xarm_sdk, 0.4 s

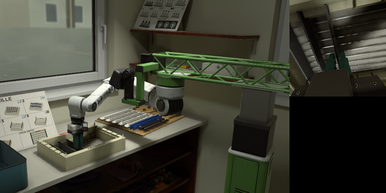R 723 247 44, 0 0 -100, -20 -98 0, 14. Base. Camera -322 1280 678, 51 -82 -25, -84 -54 3
arm.set_servo_cartesian([723.0, 246.5, 43.6, -179.9, -0.1, -11.6])
arm.set_gripper_position(129)
base.move(0.0, 0.0, 0.0)

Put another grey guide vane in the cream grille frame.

arm.set_servo_cartesian([722.8, 242.5, 60.7, -179.9, -0.2, -11.6])
